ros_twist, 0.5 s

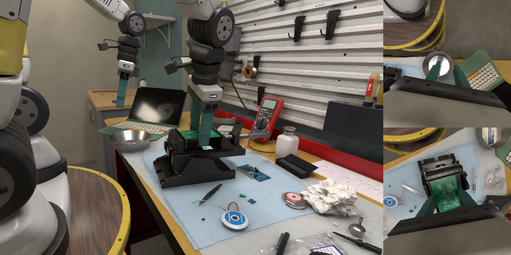R 483 -20 117, 7 23 -97, 17 96 24, 63. L 345 295 153, -20 4 -98, 19 98 0, 39. Camera 196 -494 299, 47 84 -29, 88 -48 3

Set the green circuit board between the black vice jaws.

right_twist: {linear: {x: 0.000, y: 0.000, z: -0.001}, angular: {x: -0.01, y: 0.02, z: 0.00}}
right_gripper: {position: 0.080}
left_twist: {linear: {x: -0.001, y: 0.026, z: 0.001}, angular: {x: 0.00, y: 0.00, z: 0.00}}
left_gripper: {position: 0.039}
